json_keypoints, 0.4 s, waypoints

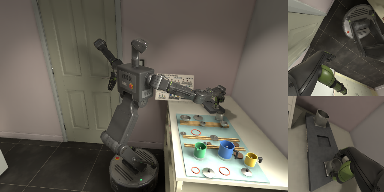R 600 -481 63, 1 1 -100, 98 22 1, 39, tips 15 20 124, 24 75 125, 6 74 125, -10 43 56, -22 42 51. L 26 379 162, -88 -37 -30, -21 -25 94, 96, tips 15 12 123, 21 -106 124, 4 -106 125, -13 -107 122, -28 -104 102. Base. Camera -862 -973 785, 65 64 -42, 71 -71 2
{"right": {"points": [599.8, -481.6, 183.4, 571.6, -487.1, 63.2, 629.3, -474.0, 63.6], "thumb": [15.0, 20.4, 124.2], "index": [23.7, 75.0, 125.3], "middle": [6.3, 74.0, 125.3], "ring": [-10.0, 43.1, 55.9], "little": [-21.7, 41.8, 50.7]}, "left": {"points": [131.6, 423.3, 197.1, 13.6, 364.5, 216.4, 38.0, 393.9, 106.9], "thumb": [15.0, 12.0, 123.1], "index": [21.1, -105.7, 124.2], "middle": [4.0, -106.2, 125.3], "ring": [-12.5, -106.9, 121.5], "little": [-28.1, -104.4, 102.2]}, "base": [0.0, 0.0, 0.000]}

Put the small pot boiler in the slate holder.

{"right": {"points": [598.8, -481.9, 175.9, 578.1, -485.7, 55.7, 620.9, -476.1, 56.1], "thumb": [15.5, 24.4, 123.6], "index": [23.2, 73.0, 125.8], "middle": [6.3, 71.5, 124.7], "ring": [-9.9, 42.6, 55.9], "little": [-21.1, 41.0, 51.4]}, "left": {"points": [131.9, 422.4, 197.8, 13.3, 364.5, 216.2, 38.6, 394.1, 107.0]}, "base": [-0.1, 0.0, 0.000]}
